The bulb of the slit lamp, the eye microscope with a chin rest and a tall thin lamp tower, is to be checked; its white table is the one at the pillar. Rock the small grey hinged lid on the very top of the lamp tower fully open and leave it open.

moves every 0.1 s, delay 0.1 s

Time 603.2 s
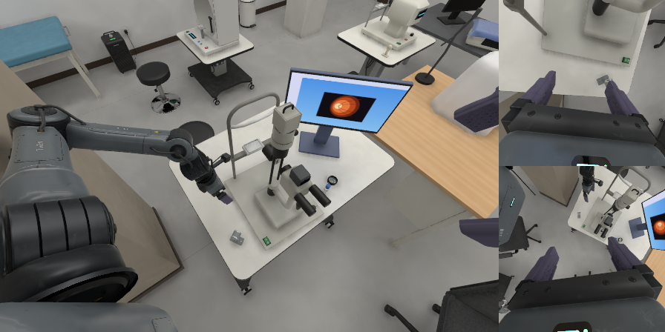C558 R546540274467591524533488593094e554499180 L476688341527596509551494414094e388592330

hold
B503497502
B511490508
B521481516
B531473523
B539467529
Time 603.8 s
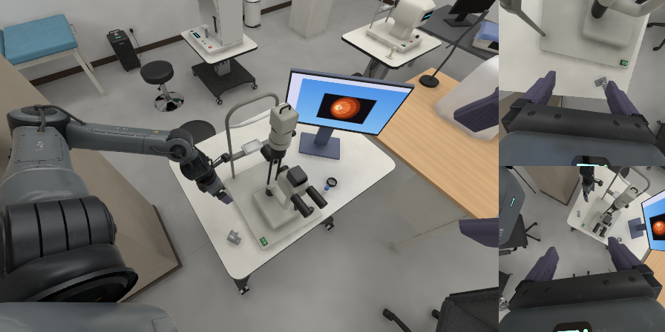C558 R546540274467591524534488593094e551499179 L476688341527596509551494414094e387592331

B543463532
B545461533
B544462533
B540465530
B533471525
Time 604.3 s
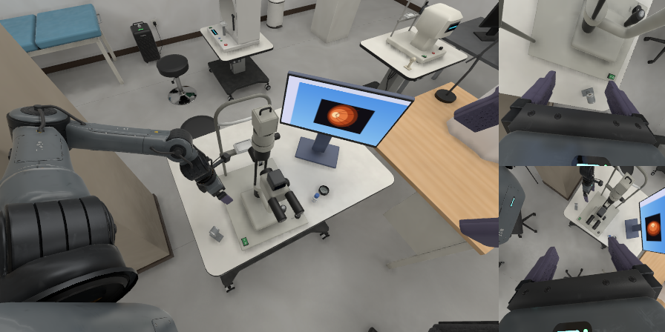C558 R546540274467592524534488593094e550499179 L476688341527596509551494414094e386592331

B524479519
B514487511
B506495505
B503500508
B506500519
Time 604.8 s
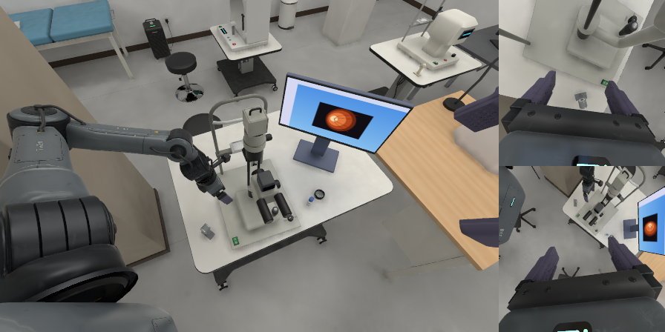C558 R546540274467591524533488593094e554499179 L476689341527596509551494414094e388592330

B512499532
B517498544
B520498554
B523497562
B525497568
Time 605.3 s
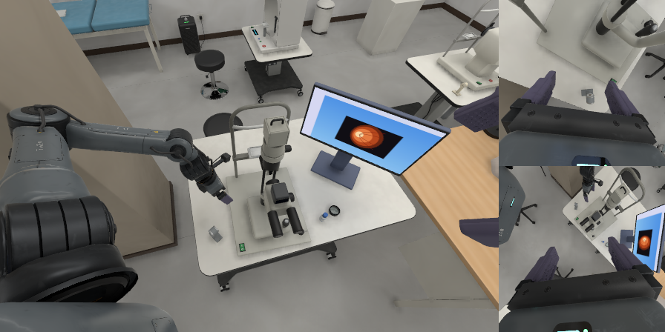C558 R546540274467591524534488593094e554499180 L476688341527596509551494414094e388592330

B527497572
B528498574
B528498575
B527498573
B525498569
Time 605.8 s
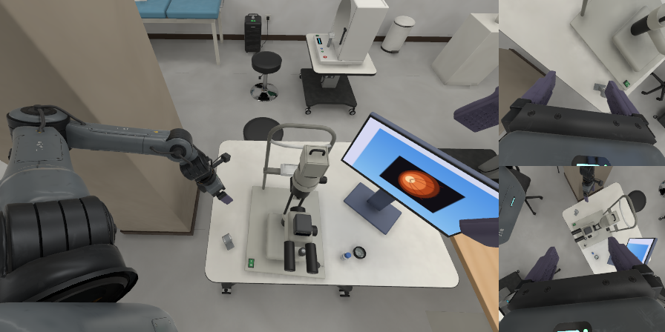C558 R546540274467592524533488593094e551499176 L476688341527596509551494414094e390592332

B523498563
B520498555
B517498545
B513498535
B508499524
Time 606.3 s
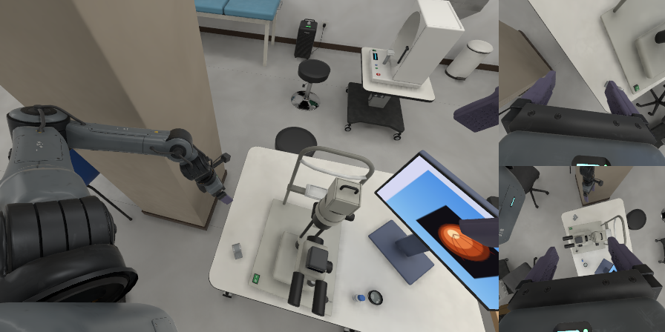C558 R546540274467592524533488593094e554499180 L476688341527596509551494414094e388592330

B504500511
hold
hold
hold
hold
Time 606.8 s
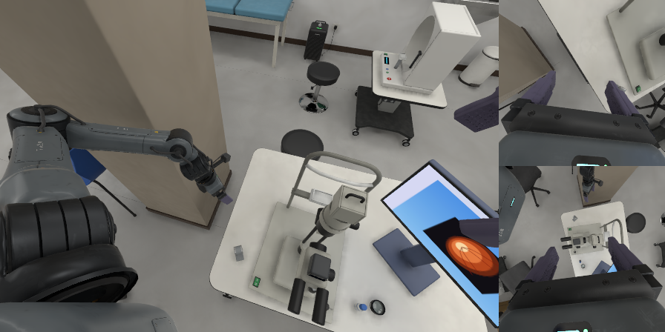C558 R546540274467591524534488593094e554499180 L476688341527596509551494414094e388592330

hold
R501508502501505501500
R501517504501511502500
R502527506502519503500
R502534508504525503500
R503539509504529504500
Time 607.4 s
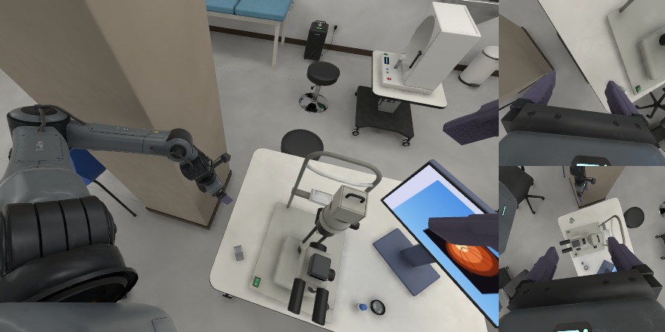C558 R546547275470590531549487586094e564505177 L476688341527596509551494414094e388592330

R504542509505532505500
R504542509505533505500
R504541508505533505500
R505540508505533505500e511515501
R505539507505534506500e506510507
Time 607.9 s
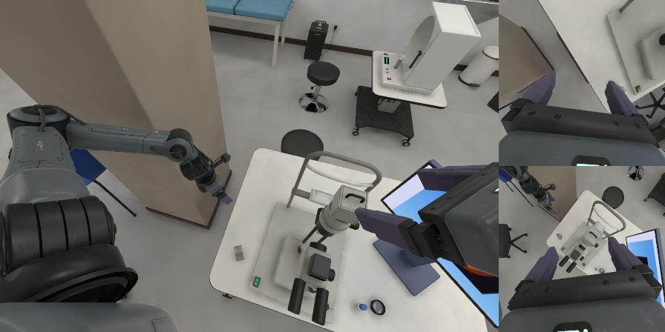C558 R548570280488585552590488542094e579521173 L476688341527596509551494414094e388592330

R505537505505534506500
R505535504504533505500
R505531504504529504500
R504525503504524503500
R503518501502518502500
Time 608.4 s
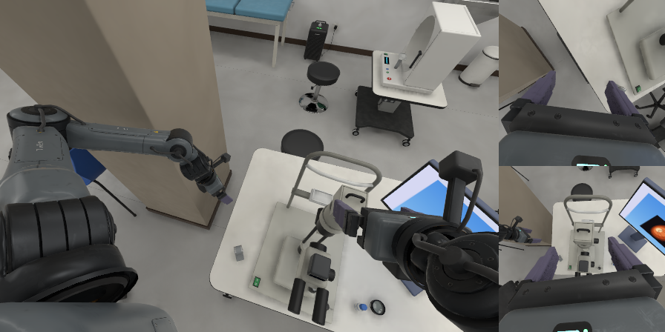C558 R552591283517579559597497476094e580525184 L476688341527596509551494414094e388592330

R502512501501512502500
hold
R500501500500501500500
hold
hold
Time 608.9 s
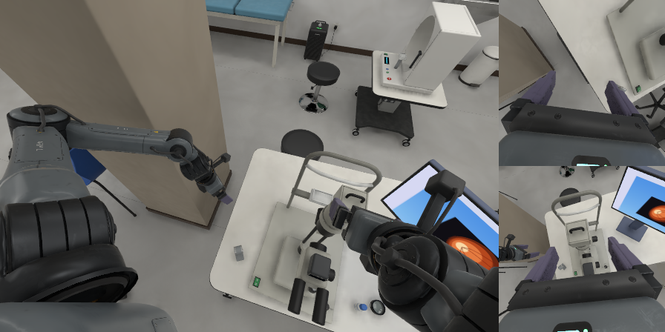C558 R552596284523579557592500462094e579526187 L476688341527596509551494414094e388592330

R501511507500499500488
R502522515500499500484e501509515
R504528519500499500500
R505529520500499500480
R505527519
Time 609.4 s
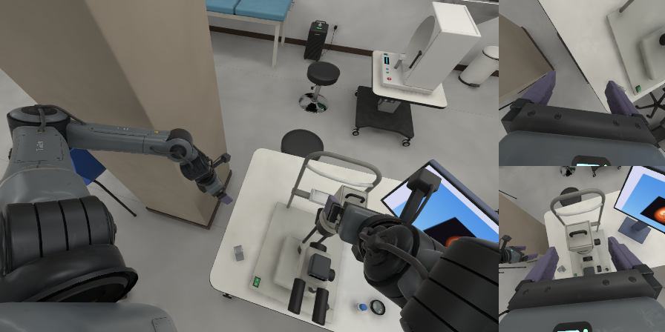C558 R553606290523579557593500463092e580532195 L476689341527596509551494414094e388592330

R505522516
R504515511
R503510507
hold
hold
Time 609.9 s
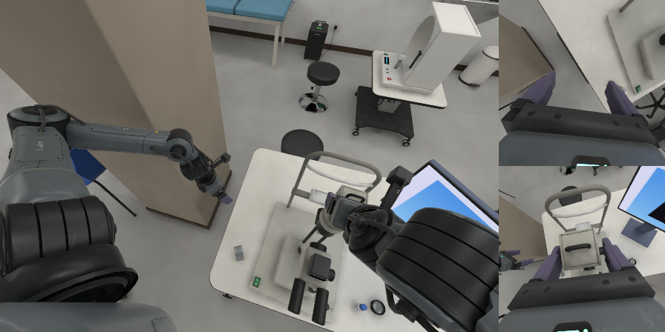C558 R556615297522579557593500463074e581537200 L476689341527596509551494414094e388592330

R500500500
R500500500500500500484
R500500500
hold
hold
hold
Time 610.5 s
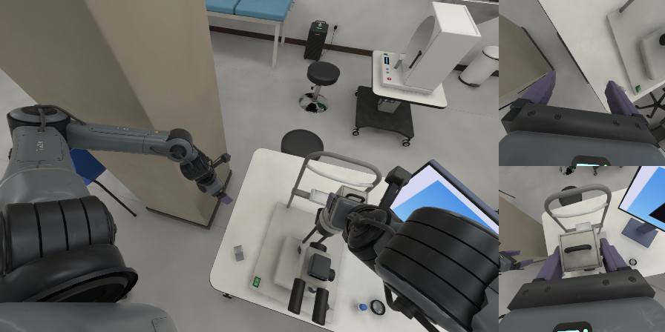C558 R555615297522579557593500464060e581537200 L476688341527596509551494414094e388592330

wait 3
R502498502
R503496504
R504493508500500500500
R505491511499500501500
R507493514494500502500
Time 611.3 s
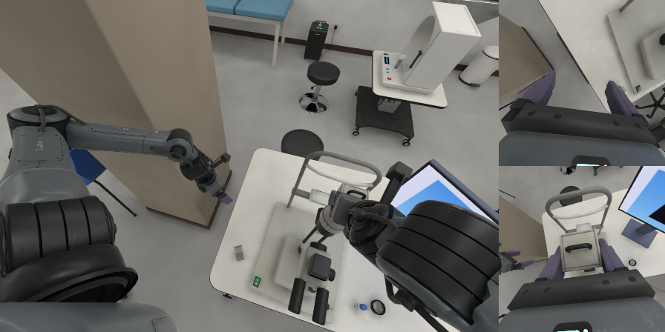C558 R556614299522579557593500464061e580537201 L476689341527596509551494414094e388592330

R507494515490500503500
R508497516488501505500
R508499517486501505500
R508503517486500505500
R508507517487500505500
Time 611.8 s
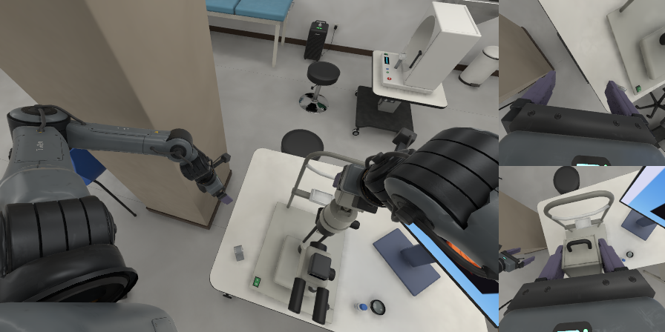C558 R559612307516590540593500463061e573535211 L476689341527596509551494414094e388592330

R508510517490500503500
R507512516494499502500
R506514513
R505516510
R504516508
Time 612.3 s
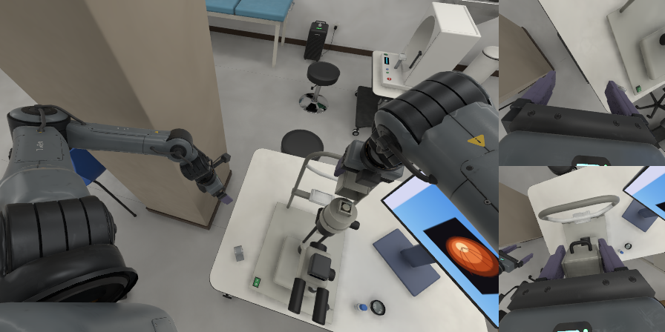C558 R563616316510596525593500463061e563540225 L476688341527596509551494414094e388592330

R503516506
R502513503
R501510502
R500507500
hold
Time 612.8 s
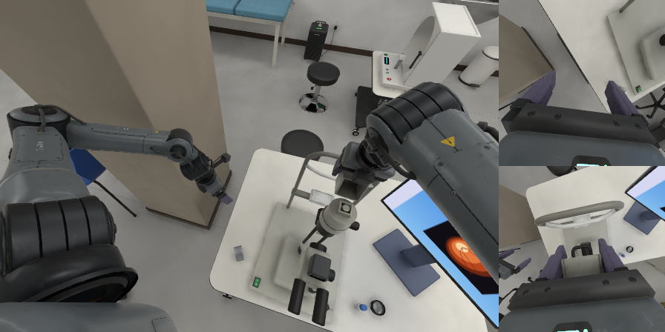C558 R564622320510596525593500463061e561544229 L476688341527596509551494414094e388592330

hold
R500500499500500500500
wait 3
R500500500500500500500
hold
hold
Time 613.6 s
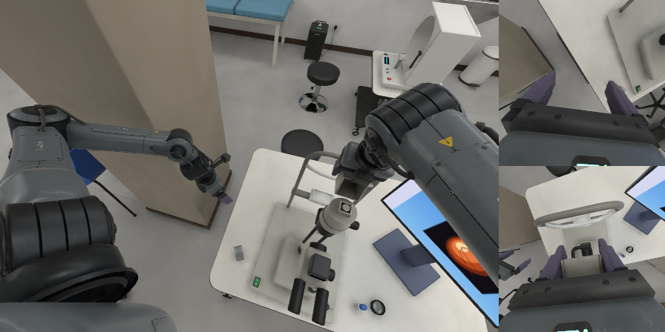C558 R564622320510596525593500463060e561544229 L476689341527596509551494414094e388592330

hold
R500500500500500500509
hold
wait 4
R500499500500500500524
R499493498502499499500
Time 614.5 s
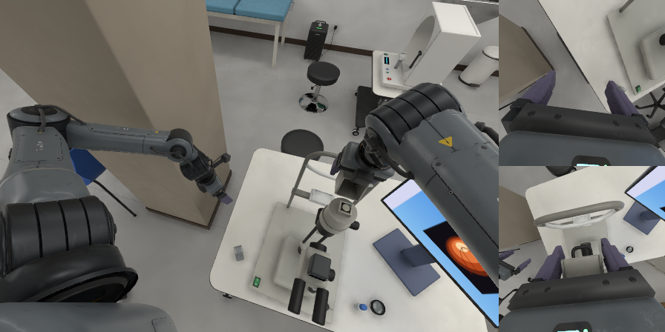C558 R564622320510596525593500463076e561544229 L476689341527596509551494414094e388592330

R499485497504499499500
R499474494505500498500
R497464492507500497500
R495458487508500497500
R494457483508500497500
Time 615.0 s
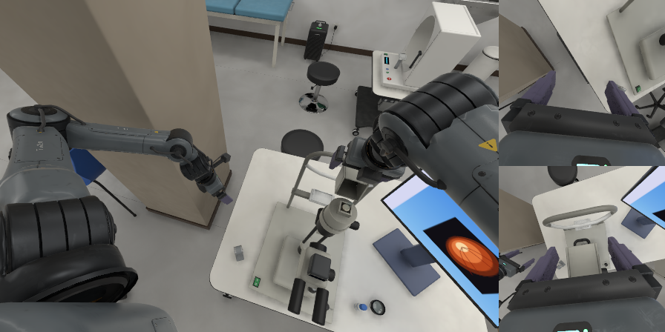C558 R563608317514593535593500464093e567535218 L476688341527596509551494414094e388592330

R493460482508500497500
R493467482507500498500
R494478486504500498500
R496487491502500499500
R498494496501500500500
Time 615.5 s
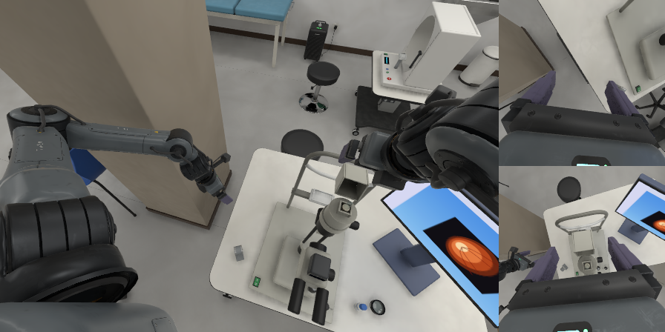C558 R560591308518587546593500463093e571527207 L476689341527596509551494414094e388592330

hold
R500500500
hold
hold
hold
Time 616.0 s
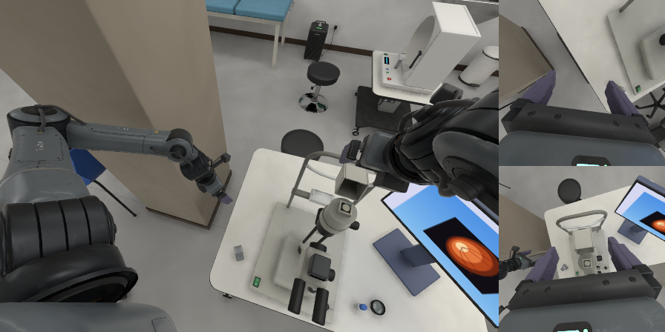C558 R559590307518587547593500463093e571527206 L476689341527596509551494414094e388592330

hold
hold
hold
hold
hold
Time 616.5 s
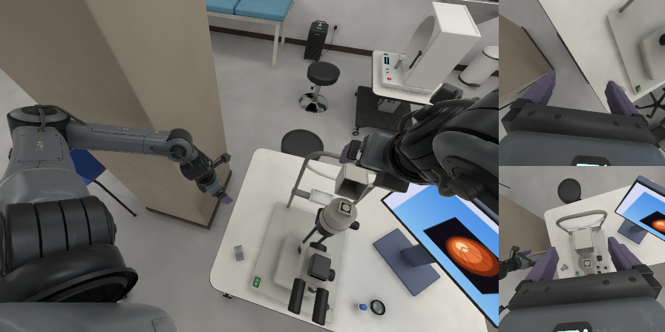C558 R559590307518587546593500463093e571527206 L476689341527596509551494414094e388592330

done
